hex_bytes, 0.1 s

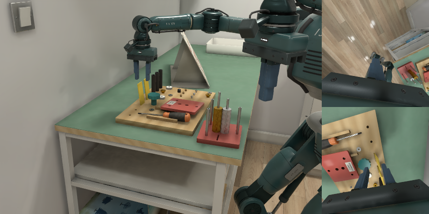R -70 374 1204, 0 100 0, -94 0 35, 36. L 207 207 565, 0 100 0, -45 0 89, 0. Base. Camera 1310, 1 39 92, 100 -1 0

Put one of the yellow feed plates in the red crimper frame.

8017FE899800800800AC5800800800800800800FF3800800800
